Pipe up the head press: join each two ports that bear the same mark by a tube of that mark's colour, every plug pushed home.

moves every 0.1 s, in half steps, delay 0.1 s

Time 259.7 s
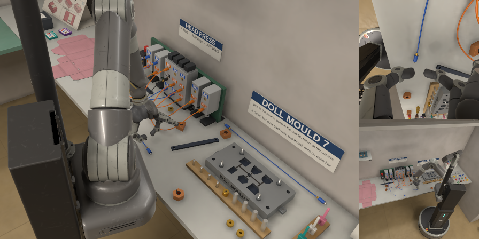C541 R483757516520597489577491563020t500478658i530625657m500520660r470625657e462602477

R498566504500498500500
R496574505
R496562505500500500500
R497546502
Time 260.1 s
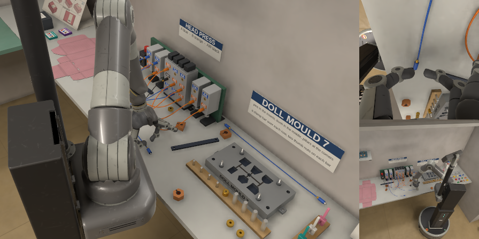C541 R482770517520597489577492563020t500478658i530625657m500520660r470625657e460614485

R498534501
R500522500
R500512497
R500506500
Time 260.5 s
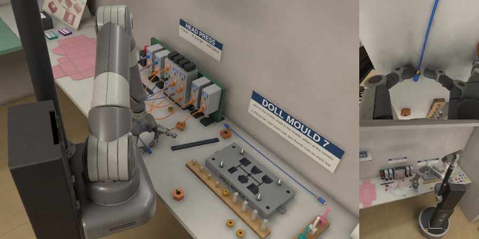C541 R482776517520597489577492563019t500478657i530625657m500520660r470625657e460618487

hold
hold
Rt500501502m500496500
Rt500502502m500495500
Rm500495500
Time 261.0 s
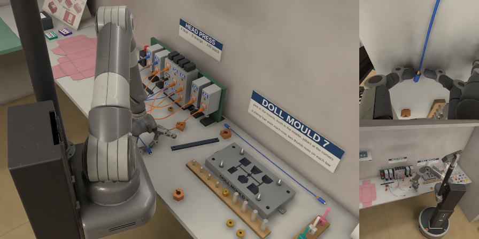C541 R482776517519597489577492563017t500479656i530625657m500519660r470625657e460618487

Rt500503501m500495500
Rt500503501m500495500
Rm500495500
Rt500503501m500495500
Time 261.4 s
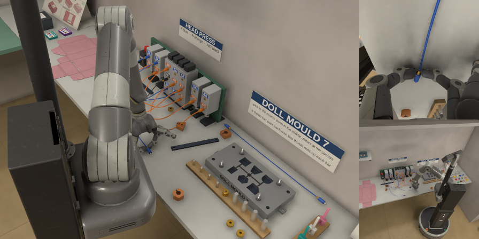C541 R482776517519598489577492563008t500482657i530625657m500513660r470625657e460618487

Rm500495500
Rt500506498i500497503m500487493r500497502
Rt500515491i500493506m500475482r500494505
Rt500522486m500466472r500493506
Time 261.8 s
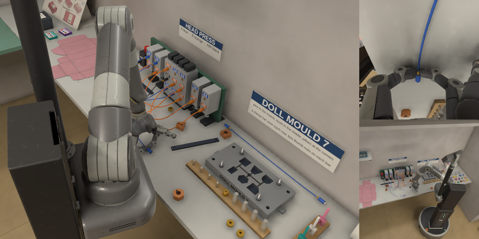C541 R482776517519598489577492563002t500484657i530624657m500508659r470623658e460618487

R503504500i500493506m500470476r500492506
Rt500519489i500492506m500473480r500492506
Rt500517491i500492506m500474482r500492506
Rt500517490i500492506m500473481r500492505
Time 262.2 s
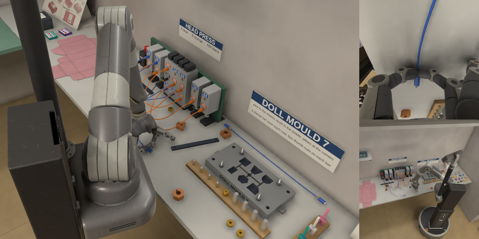C541 R482776517519598489577492563000t500486656i530616665m500507659r470614665e460618487

Rt500518489i500492505m500472479r500492505
Rm500471478r500492505
Rt500519488i500495503m500470477r500492505
R500500497t500520487i500492505m500470476r500492504
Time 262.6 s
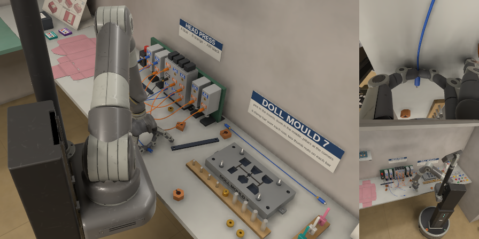C541 R482776518520597490577491563000t500486657i530612667m500507659r470605671e459618487

R502484496498496501500i500492505m500469475
R502466496497488500500
R504446495499474498500t500520487i500492504m500469476r500497501
R505436497500460497500t500517489i500492504m500473480r500494503
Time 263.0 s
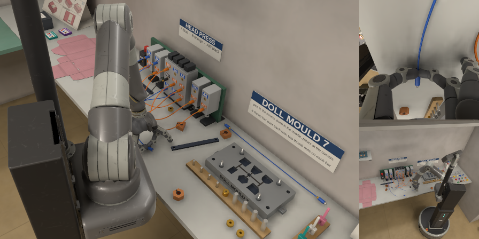C541 R482771517521597491573491568000t500487657i530605671m500507660r470598675e459612484

R507432500500448497500t500514492i500491504m500478485r500492504
R510432503500442497500i500491504m500477484r500495502
R511434509502440496500t500516489m500474481r500499500
R515436514503438498500t500519488i500497501m500471478r500502499
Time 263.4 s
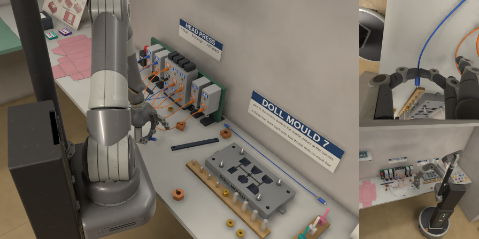C541 R484756518524597502539489591000t500487658i530595676m500507660r470591678e460598473

R521438526503438498500t500521486m500469475
R531444544503440498500t500522484i500501500m500466471r500502499
R543454567502448499500t500523484
R555466591502454499500
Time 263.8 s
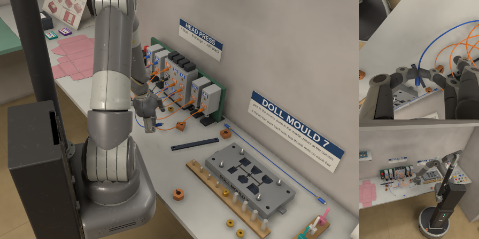C541 R490743526522596515494486599000t500487658i530594677m500507661r470593677e471591466

R561478602503456500500r500501500
R562488603503458500500
R565496601503458500500
R567504597503456500500
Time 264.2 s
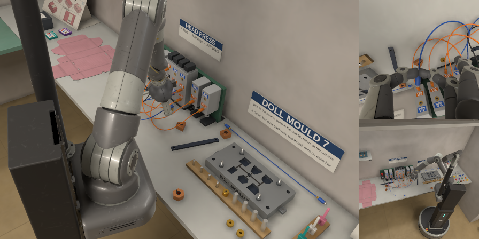C541 R503739548516596522462485591000t500487658i530594677m500507661r470595676e491598469

R567512580506460501500
R562516559506468501500
R549512541503480500500
R535506529
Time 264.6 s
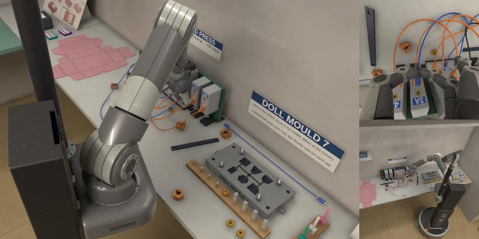C541 R517741564509596528439483577000t500487658i530594677m500507661r470595676e508610471

R518502514t500521484m500466472r500499500
Rt500518487i500496501m500470477r500496502
Rt500515490i500494502m500474482r500493503
Rt500512492i500494502m500479486
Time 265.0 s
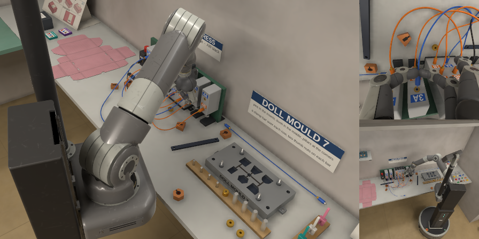C541 R520742567508596528438483576000t500487659i530592677m500507661r470593677e509612472

Rt500511493i500509496m500481488r500509496
Ri500521489m500481487r500521489
Ri500521489r500521489
Rt500512492i500521487r500521487
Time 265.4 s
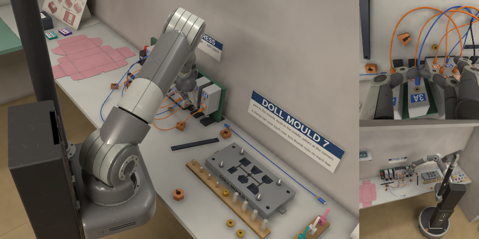C541 R520742567508596528438483576000t500487659i530602672m500507661r470602673e509612472

Ri500517488r500519486
Ri500514490r500516487
Ri500510492
hold
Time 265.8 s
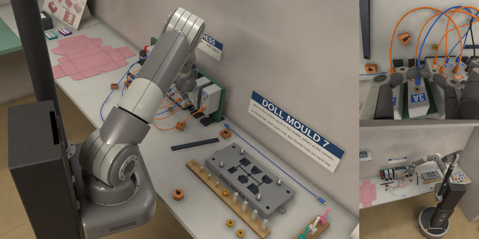C541 R520742567508596528438483576000t500487659i530623659m500507661r470623658e509612472

hold
hold
R507502507
R515504511501498502500
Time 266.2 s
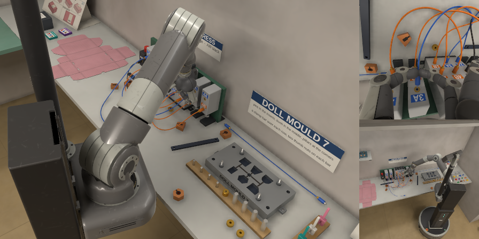C541 R520742567508596528438483576000t500487659i530623658m500507661r470626655e509613472

R515504511
R512502506
R506498505502500499500
R505496507
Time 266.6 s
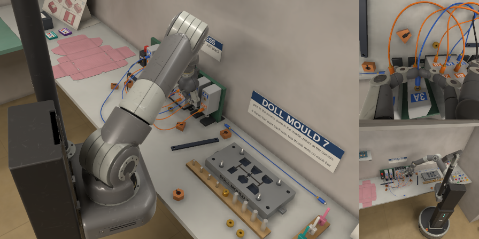C541 R523743569507596529437482576000t500487659i530623658m500507661r470626655e511615472

R505494504
R504490502
R504484502
R506482501
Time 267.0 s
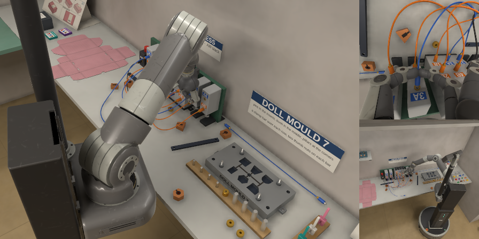C541 R523742569508595529437482576000t500487659i530623658m500507661r470626655e511614472

R506482501
R506482501
R508482501
R508482501
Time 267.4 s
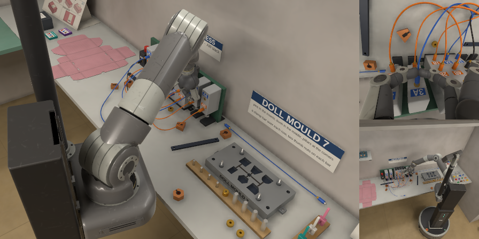C541 R522740569507596529437482576000t500487660i530623658m500507662r470626655e511613471

R512484506
R516488508
R520490510
R522488514
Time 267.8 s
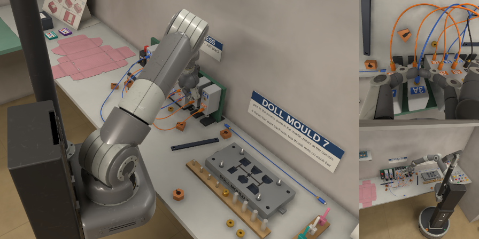C541 R523739569507596528437482576000t500486660i530623658m500507662r470626655e512613471

R524488513
R526488516
R529490516
R532490517
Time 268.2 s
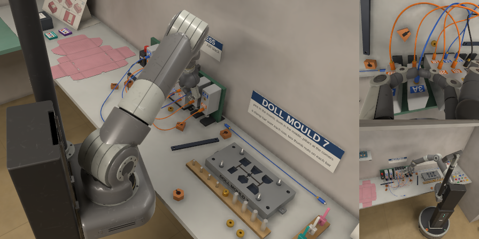C541 R523738569507596528437482576000t500486660i530623658m500507662r470626655e512614471

hold
R532488517
R533488516
hold
R532488517
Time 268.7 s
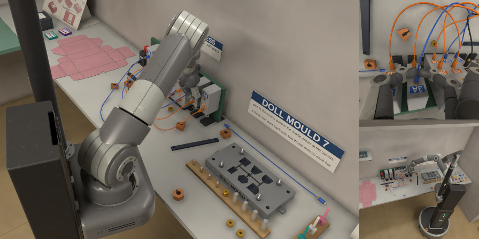C541 R523738570507596528437482576000t500486660i530623658m500507662r470626655e512614471

R528490515
R528488512
hold
hold
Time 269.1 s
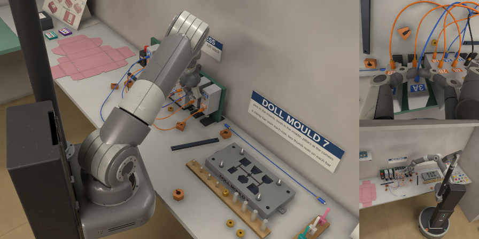C541 R524738570507596528437482576000t500486660i530623658m500508662r470626655e513614471

hold
hold
hold
hold
R513494505
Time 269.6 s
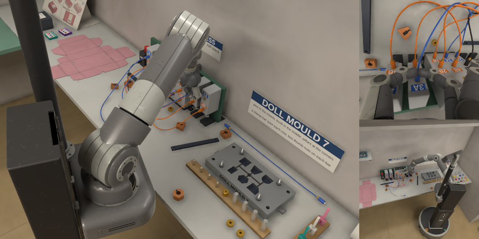C541 R524738570507596528437482576000t500486660i530623658m500508662r470626655e513614471

R503496498
R500496497
R499496496
hold
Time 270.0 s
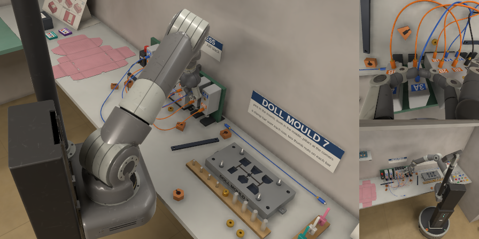C541 R524738569508595529437482576000t500486660i530623658m500508662r470626655e512612470

R499496498
hold
hold
Rt500501498m500501497r500498502
Rt500492497m500514497
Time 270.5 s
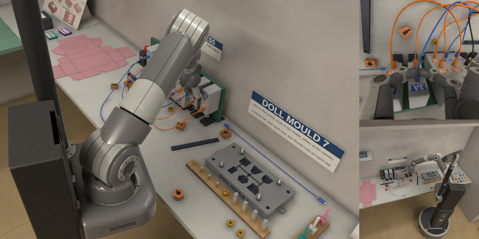C541 R524738569508595529437482576000t500486660i530623658m500508662r470626655e512612470

R499496496t500489498m500517497
R500498497t500489498
Rt500495500m500505501
Rt500499500m500499501
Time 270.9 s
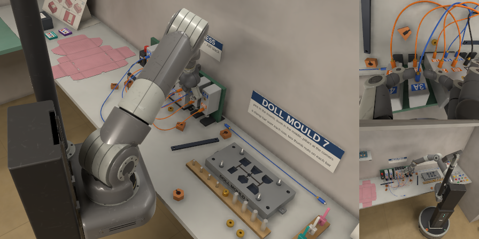C541 R524737569508595529437482576023t500477657i530623658m500523659r470624657e511612470

Rt500501501m500497501
hold
R500498500
R498492497t500501500
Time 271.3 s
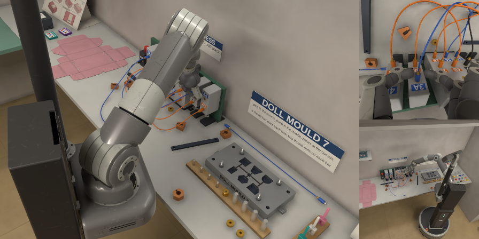C541 R524738569508595529437482576021t500477658i530623658m500521660r470624657e511612470

R494484492
R490480485
R483480480
R475476476
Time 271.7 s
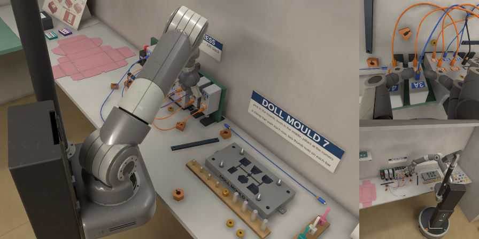C541 R522734567508595529437482576020t500477658i530623658m500520660r470624657e510607468

R466476473
R453476469498506501500
R441480466497512500500
R435486471497518500500
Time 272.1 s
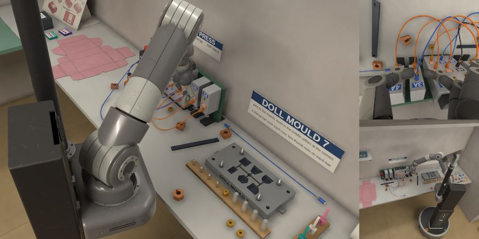C541 R514729561509595529440482578020t500477658i530623658m500520660r470624657e502599464

R433492479497524500500
R435500488497528500500
R431504493497532500500
R428506495497536500500
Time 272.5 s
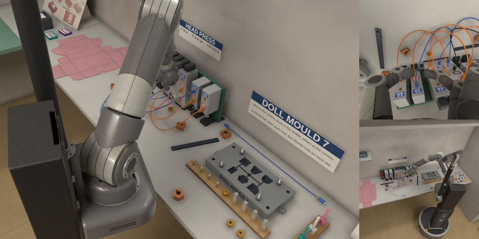C541 R499728556514596525456483588020t500477658i530623658m500520660r470624657e488595467

R426506496497540500500
R426508496497540500500
R426508496496540501500
R427508498497540502500
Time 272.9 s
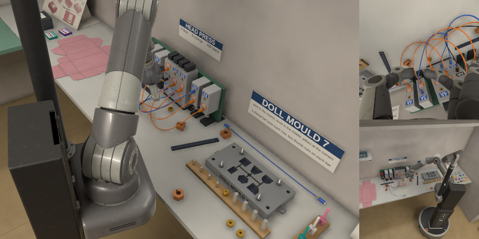C541 R483730555521596518484485598020t500477658i530623658m500520660r470624657e473596471

R427508498498538501500
R429508497497538500500
R424508498498540501500
R427510498497540502500
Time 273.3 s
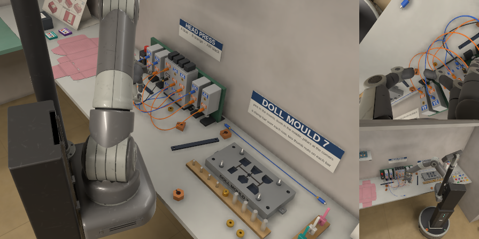C541 R467731555524597509515487598020t500477658i530623658m500520660r470624657e462600475

R429512497497538502500
R430518496498538501500
R430524496498536501500
R433534496498534504500
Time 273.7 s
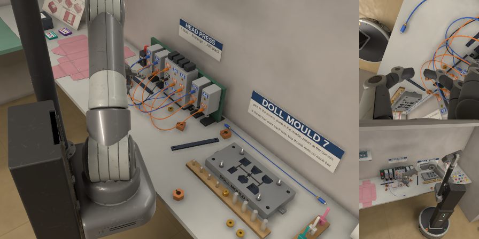C541 R451735554524597500543489589020t500477658i530623658m500520660r470624657e452607479

R439544494500532503500
R454552494498524501500
R465556496498516501500
R473556497501514502500
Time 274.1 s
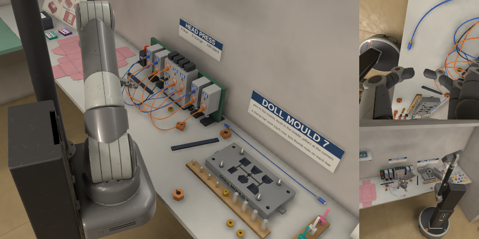C541 R439745553522597494562491578020t500477658i530623658m500520660r470624657e446617484

R478550496501510502500
R482540496501508502500e498528514
R486532498501506502500
R494518499
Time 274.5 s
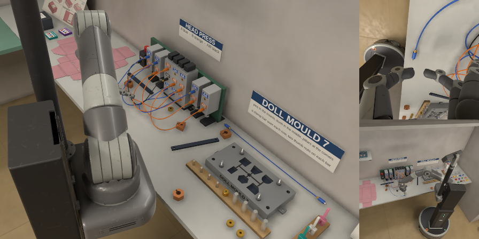C541 R434755552521597492568491573020t500477658i530623658m500520660r470624657e444623487

hold
hold
hold
R498532501
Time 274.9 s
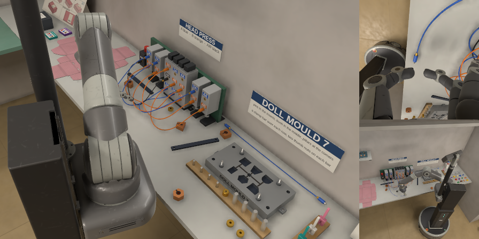C541 R434757552521597492568491572020t500477658i530623658m500520660r470624657e444624488

R496564501
R494574502
R493562505
R497548502
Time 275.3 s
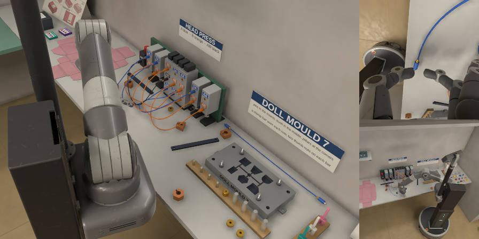C541 R433770552521597492568492572020t500477658i530623658m500520660r470624657e442635491

R500534500
R500520500
R500512500
R500506500500500500500
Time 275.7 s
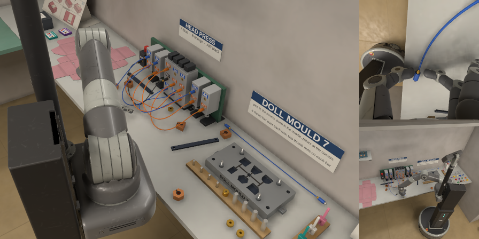C541 R432776553521597492568491573019t500478657i530623658m500520660r470624657e441639492

hold
hold
Rt500503501i500501499m500495500
hold
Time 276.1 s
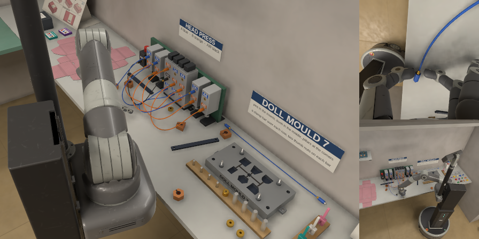C541 R432776553521598492568492573018t500479657i530623658m500520660r470624657e441639493

Rt500503501m500495500
Rt500503501i500502498m500495500
Rm500495500
Rt500503501m500495500
